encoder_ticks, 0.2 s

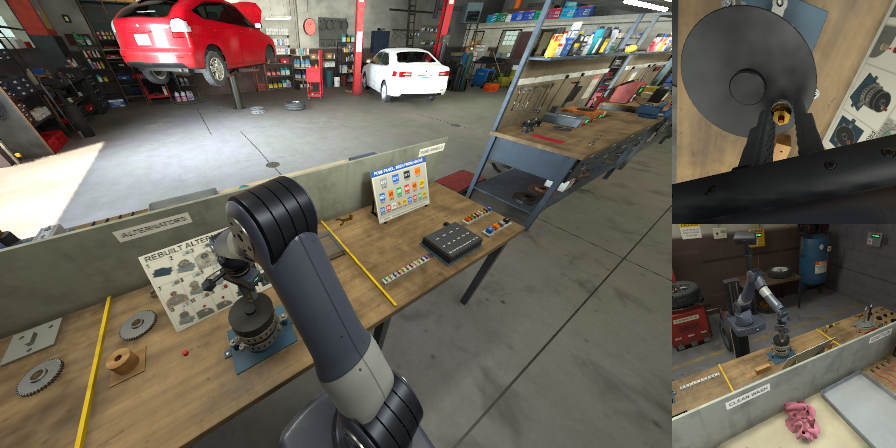R joints -18 40 84 0 56 72, 510 141 198, -1 -1 -100, 81 59 -1, 22. Torso joints 584. Base. Camera 15 110 821, 67 -39 -63, -50 -87 0
1848,2506,3005,2044,2686,2862,22,584,0,0,2048

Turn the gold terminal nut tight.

1837,2490,3033,2046,2670,2873,21,584,0,0,2048
